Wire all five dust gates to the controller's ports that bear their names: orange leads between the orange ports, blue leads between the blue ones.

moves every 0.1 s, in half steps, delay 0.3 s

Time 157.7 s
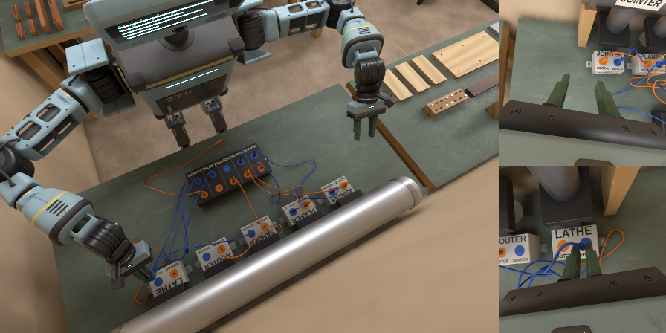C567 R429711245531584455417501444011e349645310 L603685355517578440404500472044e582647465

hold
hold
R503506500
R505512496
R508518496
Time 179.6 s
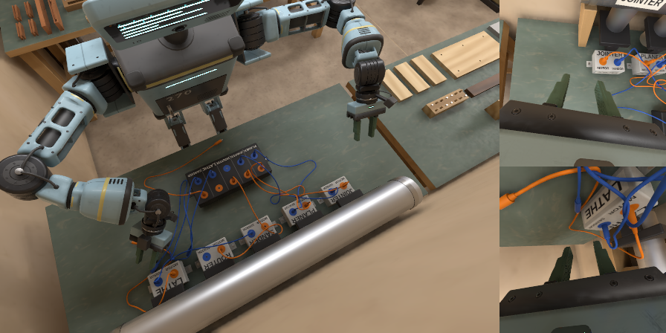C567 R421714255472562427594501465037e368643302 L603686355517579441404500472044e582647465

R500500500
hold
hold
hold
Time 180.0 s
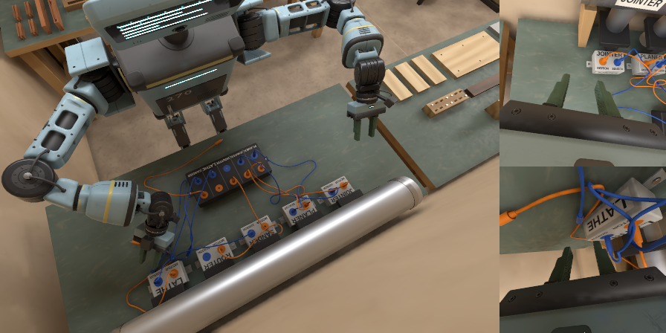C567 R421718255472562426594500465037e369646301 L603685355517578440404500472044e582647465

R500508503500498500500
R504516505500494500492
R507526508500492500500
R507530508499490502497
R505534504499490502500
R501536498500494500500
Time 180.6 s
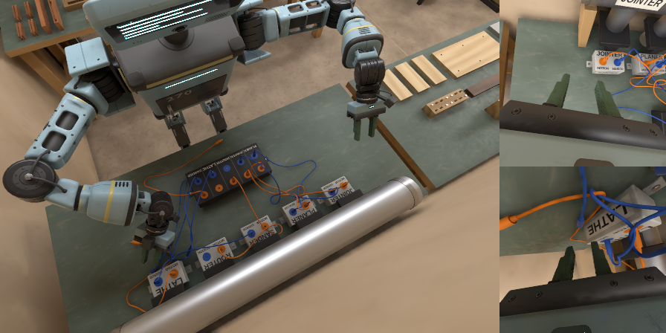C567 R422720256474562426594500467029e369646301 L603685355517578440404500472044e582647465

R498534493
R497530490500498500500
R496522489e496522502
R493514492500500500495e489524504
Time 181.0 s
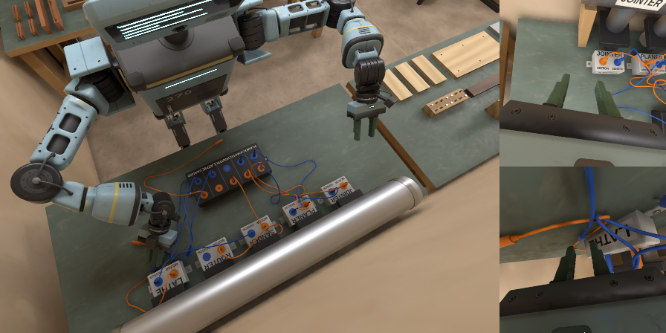C567 R422728256478561424596500472026e370650301 L603685355517578440404500472044e582647465

R491506493e490510503
R489502494500500500497
R492500494
R494500495
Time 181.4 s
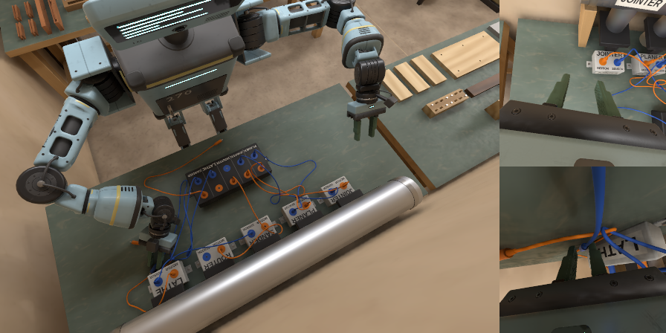C567 R421732254478561424596500473021e369655301 L603685355517578440404500472044e582647465

R495500496
hold
hold
hold
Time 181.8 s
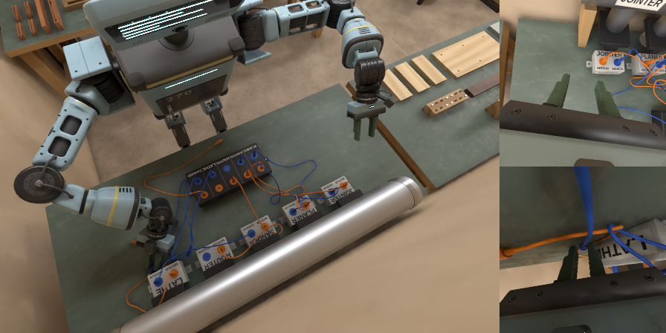C567 R419732253478561424596500473018e368654302 L603685355517578440404500472044e582647465

R501502498500504500500
R500502497500508500500
R498504499500510500500
R498502499498510499500
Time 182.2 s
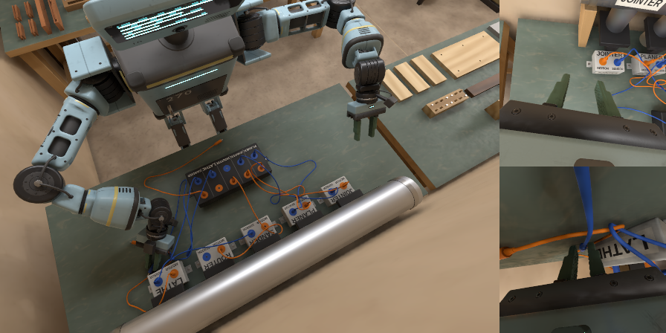C567 R419732253478561424596500473018e368654302 L603685355517578440404500472044e582647465

R498502499
R500502500501502498500
hold
R500502500500500500482
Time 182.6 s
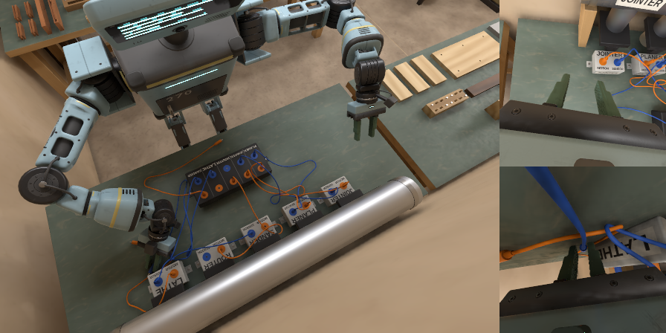C567 R419733253473561425594500466018e370655301 L603685355517578440404500472044e582647465

hold
hold
hold
hold
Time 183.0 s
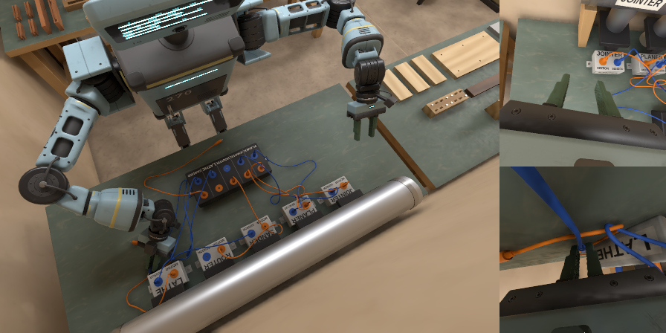C567 R419733253473561426594500466011e370655301 L603685355517578440404500472044e582647465

hold
R502492504
R503478512
R504454528
R507436546501502498500
R515424565499506489500
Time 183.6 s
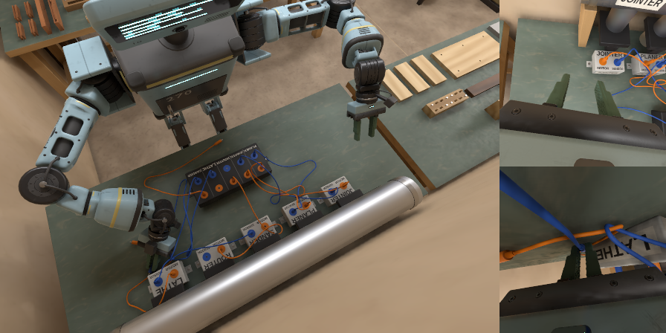C567 R419732253473561426594500466011e370655301 L603685355517578440404500472044e582647465

R525418582496514479500e493472502
R533420591494524462500e500476500
R544426597493534447500
R550430599493544434500
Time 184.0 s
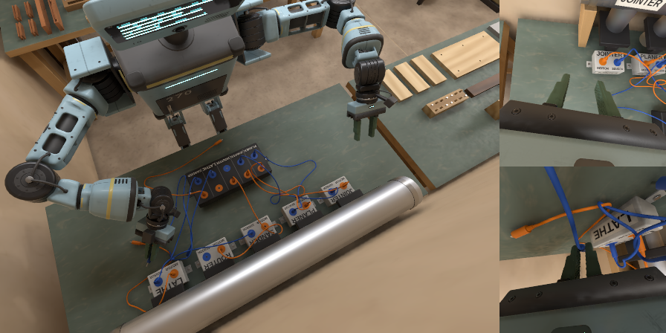C567 R421720263474562426593496464011e366650302 L603685355517578440404500472044e582647465

R553436599493550427500
R555446593495550428500
R557456587497548432500e565498487
R561466585501548433500e579474490
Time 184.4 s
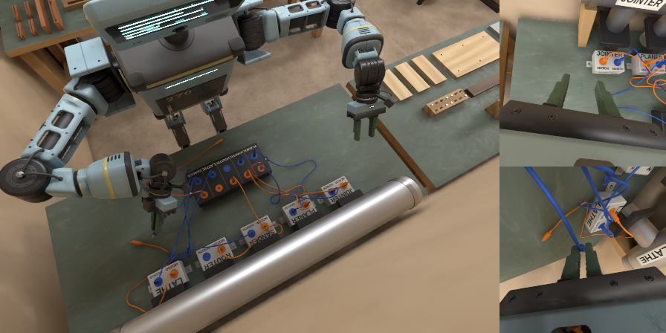C567 R430703283481567428575462445011e368647302 L603685355517578440404500472044e582647465

R566474584504550432500e585464492
R571480585506552434500e598468497
R576486584506554434500e603474501
R578490585509554433500e607486509
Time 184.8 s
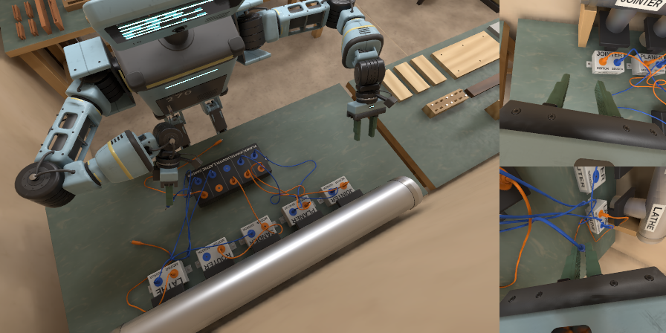C567 R441693303492572431523434428011e380646299 L603685355517578440404500472044e582647465

R581492588511558430500e608490518
R583498589515560428500e606500523
R583510579517560429500e594488529
R577532567519556436500e582472535
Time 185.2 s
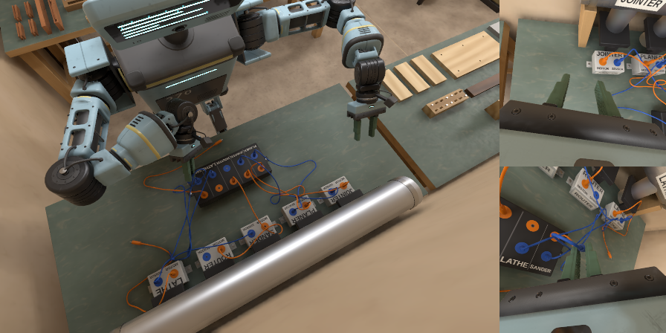C567 R457689321503576435462441429011e403641300 L603685355517578440404500472044e582647465

R565552547518546448500e563466533
R546572528514532463500e550476531
R526578512507518478500e535488520
R509572505503508490500e526508512
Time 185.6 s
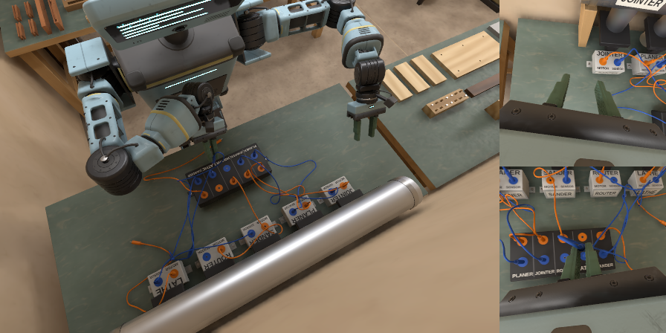C567 R474692338515579440414481453011e424637307 L603685355517578440404500472044e582647465

R502554501
R500534500
R498518499
hold
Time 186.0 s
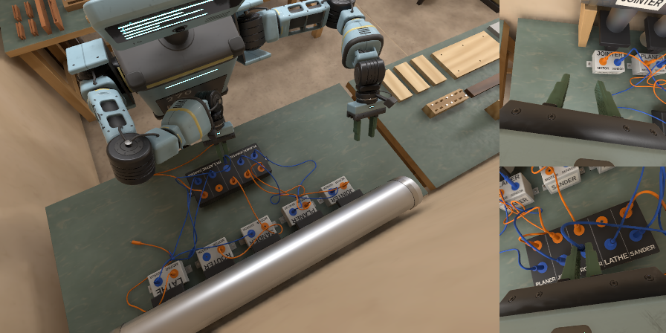C567 R481707342520579442406500467011e433635312 L603685355517579440404500472044e582647465

hold
R500500500
hold
hold
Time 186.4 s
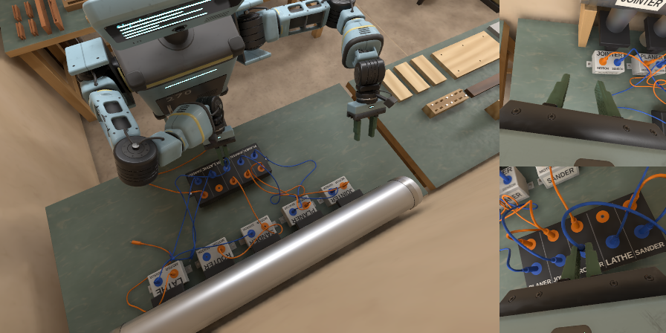C567 R481712342520579442405500467011e434638312 L603685355517578440404500472044e582647465

hold
R500506500
R499512502
R499516502
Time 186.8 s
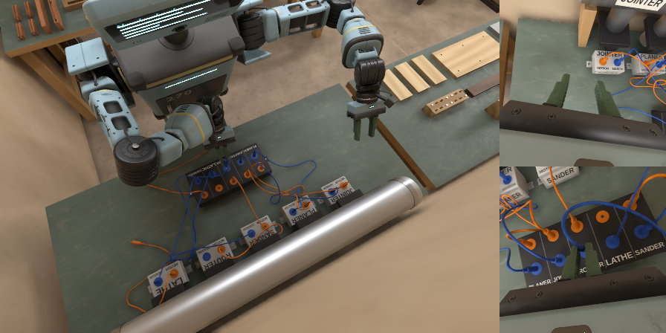C567 R481712342520579442406500467011e434638312 L603685355517578440404500472044e582647465

R502516501
R500516500
R500516500
R500514500
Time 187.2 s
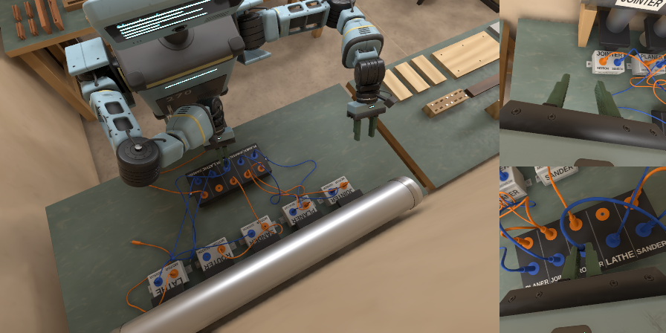C567 R481715343520579442406500467011e435640312 L603685355517578440404500472044e582647465

R501512498502500501500
R500508500
hold
hold
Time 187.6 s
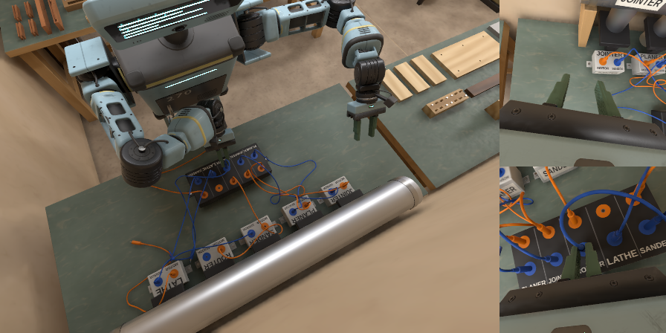C567 R481717343521579442406500467011e435642312 L603685355517578440404500472044e582647465

hold
R498512499
R500520500
R500526500
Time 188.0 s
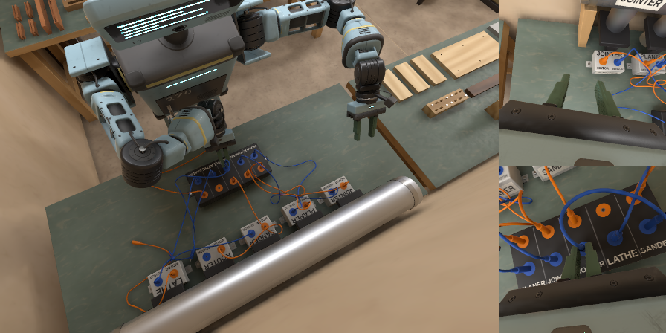C567 R481718343520579442406500467011e435643312 L603685355517578440404500472044e582647465

R500532500
hold
R499520502
R499506502e499496502
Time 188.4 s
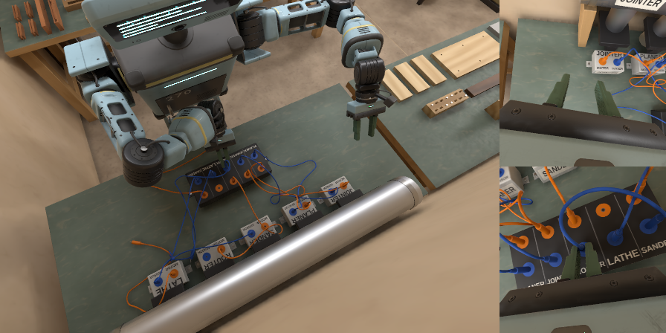C567 R481719343521578441405501468011e436644313 L603685356517578440404500472044e582647465

R499498502
R499496502
hold
hold
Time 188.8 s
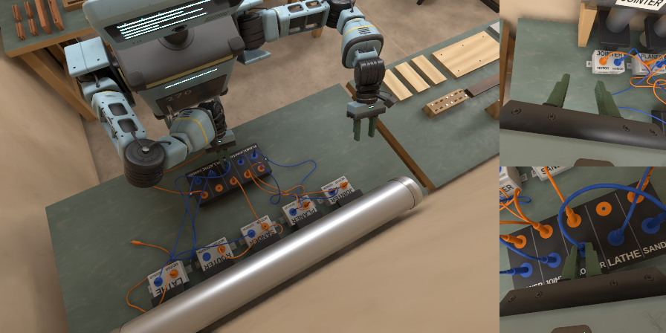C567 R481720342520579442405500467011e436644313 L603685355517578440404500472044e582647465

hold
R499498502499500502515
R500500500499500502516
R500500500500500500500
R500500500
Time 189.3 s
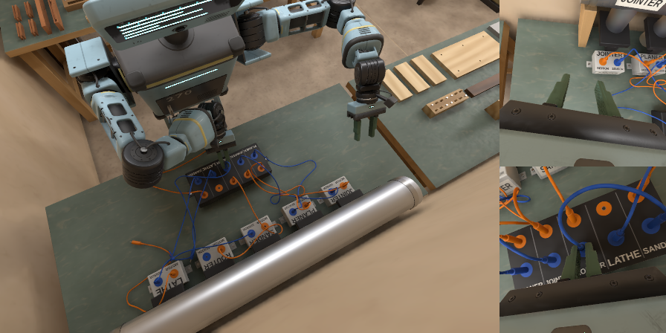C567 R481720342520579443406500467011e436643312 L603685355517578440404500472044e582647465

R498494506
R496482512
R494460518
R493440519
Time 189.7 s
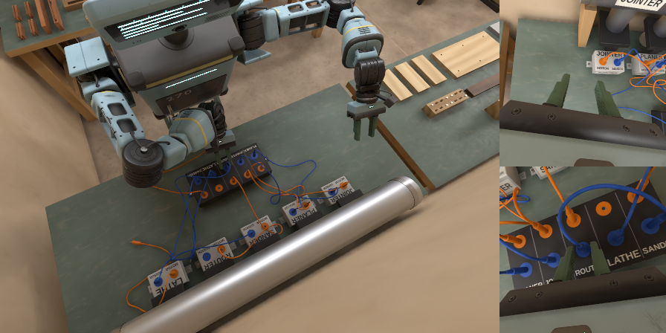C567 R481720342520579442406500467027e436643312 L603685355517578440404500472044e582647465

R488422509500498500500e482450497
R481416488502498501500e457440484
R470428454503496502500e417448466
R457450424505492504500e381464454
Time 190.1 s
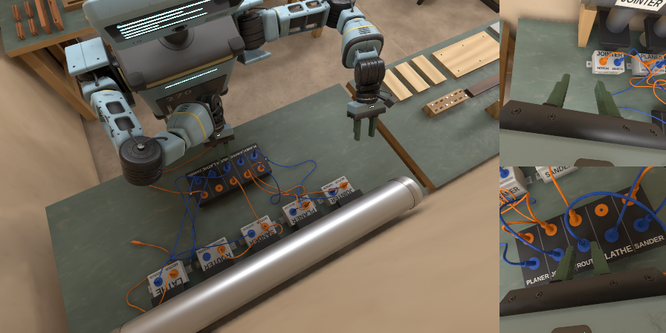C567 R480711346520579443406500467027e436640313 L603685355517578440404500472044e582647465

R445476402508490503500e350482455
R439494390508488503500e331496463
R436508387506488505500
R433518390506488505500
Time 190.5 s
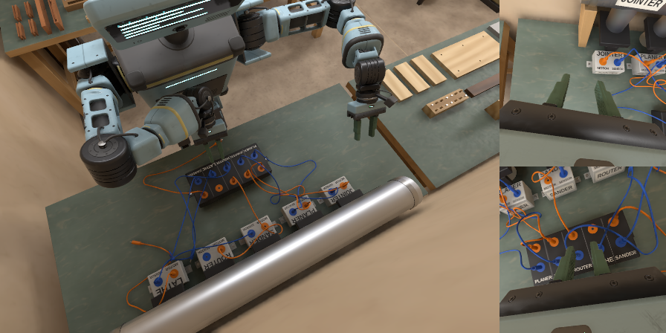C567 R473696337521581445407499464027e419629307 L603685355517578440404500472044e582647465

R432528392508488503500
R434532396508488503500e366530520
R443538413505490504500e404522522
R457540434503492502500
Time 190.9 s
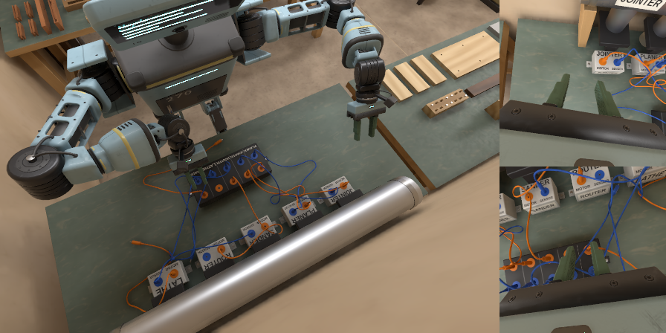C567 R460698313523585453411499455027e383631301 L603685355517578440404500472044e582647465

R475536460503494502500
R487524480
R495512494
R498504499
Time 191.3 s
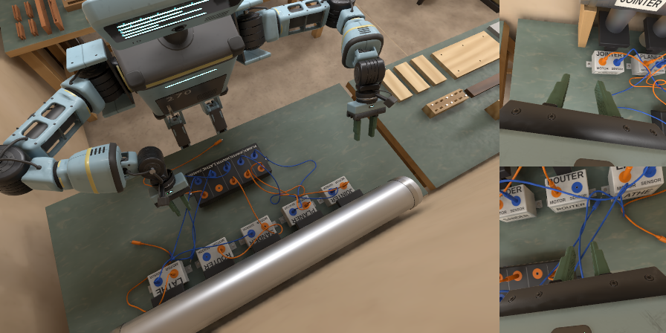C567 R448706295524588459414500448027e361637305 L603685355517578440404500472044e582647465

hold
hold
R512498501500496500497
R523496500500492500492
R530502500500492500500
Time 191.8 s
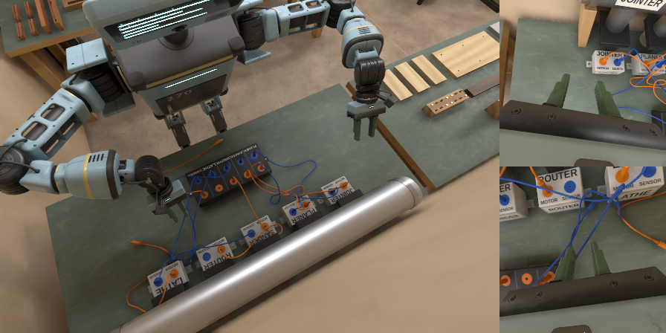C567 R446709292524588460415500447027e359639305 L603685355517578440404500472044e582647465

R530512500
R521522499
R508528499
R501526498
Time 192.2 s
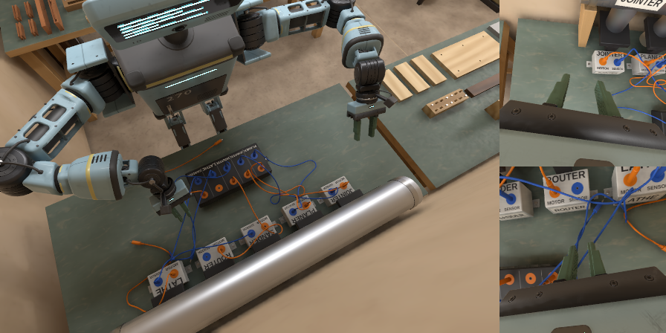C567 R450709292526588461417500444019e362639304 L603685355517578440404500472044e582647465

R500518500
R500508500
hold
R499502502
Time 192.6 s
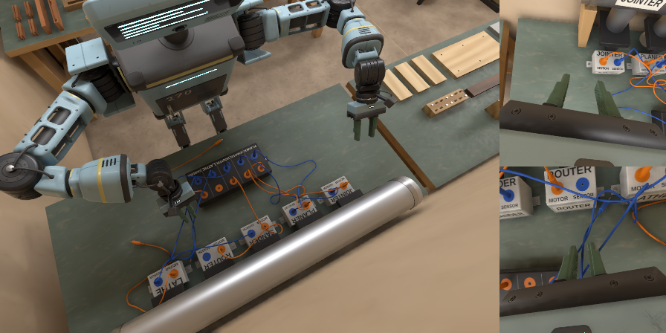C567 R453714292526588461417500444019e366642303 L603685355517578440404500472044e582647465

R499502502500498500481
R500500500
hold
hold
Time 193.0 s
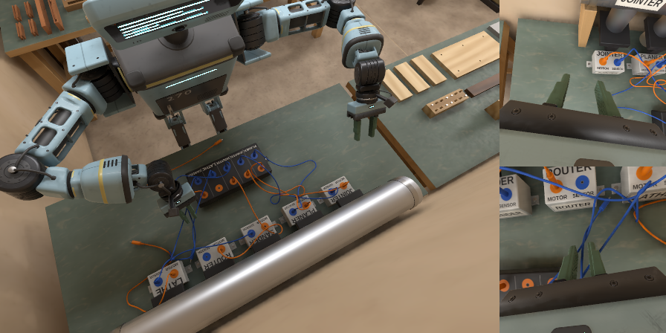C567 R453715292526588461417500444019e366643303 L603685355517578440404500472044e582647465

hold
hold
R503486502
R505470504e502478501
R507446508503502500500e502464504
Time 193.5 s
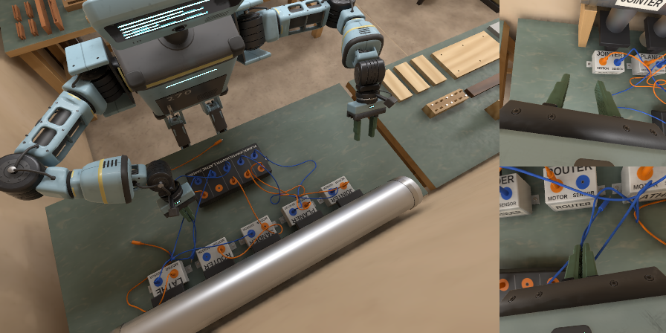C567 R453715292527588461418500443003e366643303 L603685355517578440404500472044e582647465

R509424512504500501500e505456506
R506408512505498504500e497450510 Le499502502
R499404512505494504500e489454514
R490396513505490504500e477452520
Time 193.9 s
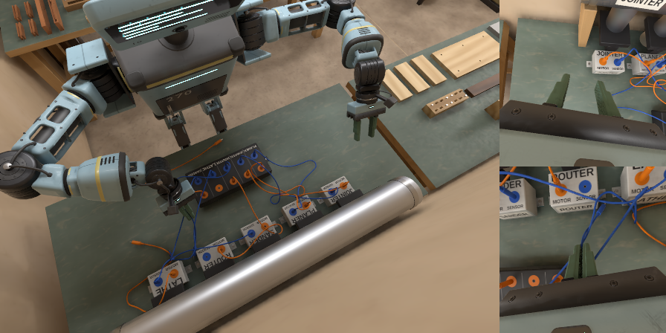C567 R454709293526588462418500443003e366639303 L603685355517579441404500472044e582647465

R482404514505488504500e470460522
R484426511503490502500
R488450506502492501500
R493478502
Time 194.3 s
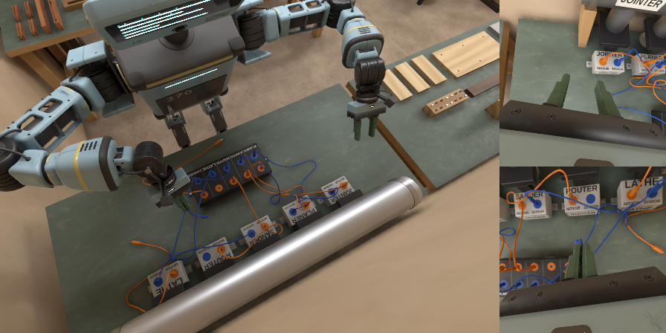C567 R454688296526590466420500440003e363628306 L603685355517578440404500472044e582647465

R500494500
hold
R500500500
hold
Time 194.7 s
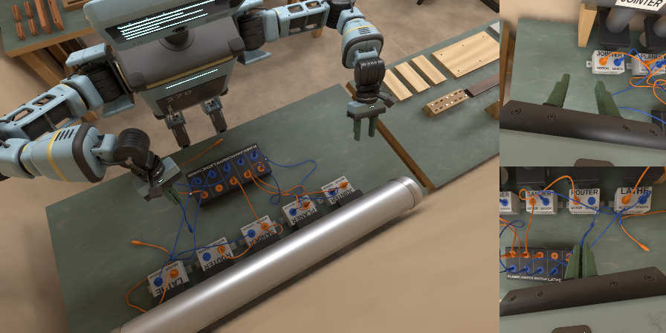C567 R451676297527591469424500435003e359624309 L603685355517578440404500472044e582647465

hold
hold
hold
hold
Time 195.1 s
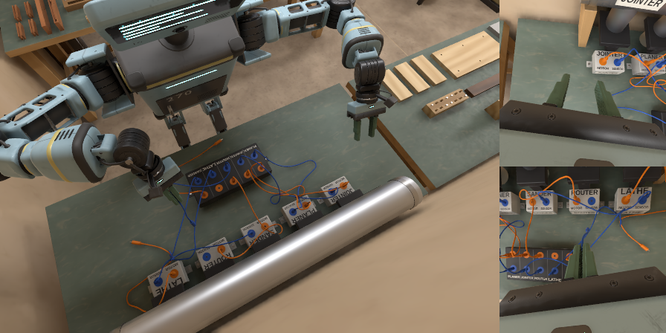C567 R451676297526591469424500435003e359624309 L603685355517578440404500472044e582647465

hold
hold
hold
hold
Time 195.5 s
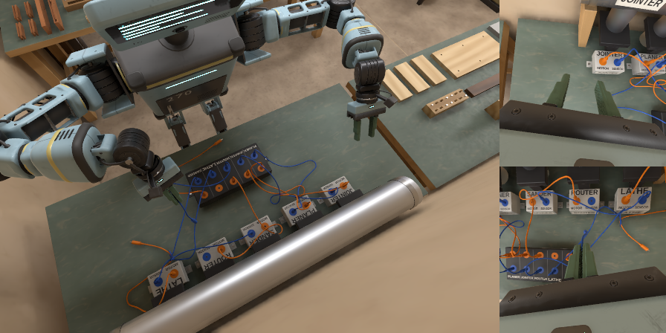C567 R451676297526591469424500435003e359624309 L603685355517578440404500472044e582647465

hold
hold
hold
hold
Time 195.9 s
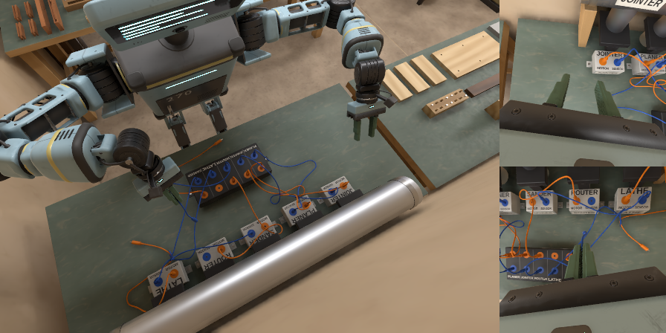C567 R451676297526591469424500435003e359624309 L603685355517578440404500472044e582647465

R491492498500494500500
R478484493500486500500
R457480484500474500500
R437484480500462500500
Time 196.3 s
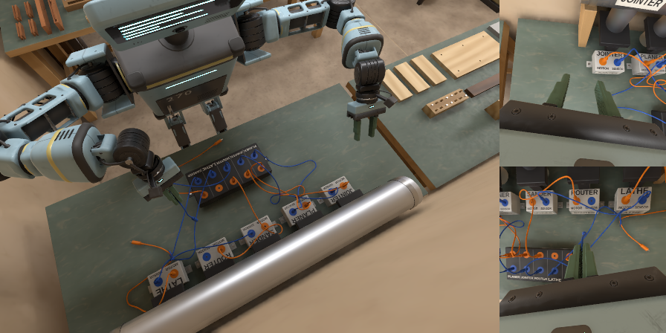C567 R451676297526591469424500435003e359624309 L603685355517578440404500472044e582647465

R427496477499456502500
R424512474499456502500e424540543
R437536477498462499500
R452556483498468499500
